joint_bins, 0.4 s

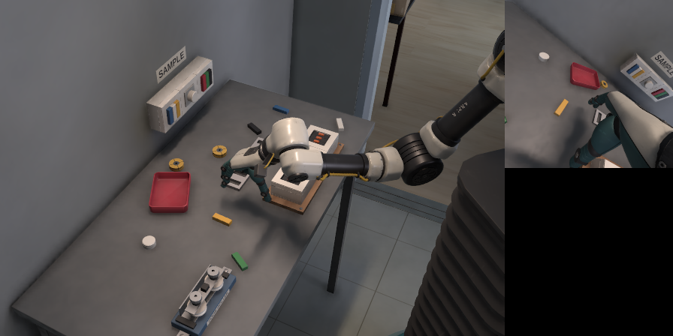R joints 19 12 89 -13 -82 44, 514 -382 79, -1 1 -100, 69 -73 -1, 96, tips 15 -12 123, 24 106 124, 7 106 125, -10 40 66, -22 39 59. Torso joints 440. Base. Camera 789 535 1042, -22 -70 -68, -95 30 0

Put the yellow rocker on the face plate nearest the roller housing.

162 115 55 109 166 141 255 128 128 128 128 128 128 128 128 128 128 128 128 128 128 128 128 128 128 128
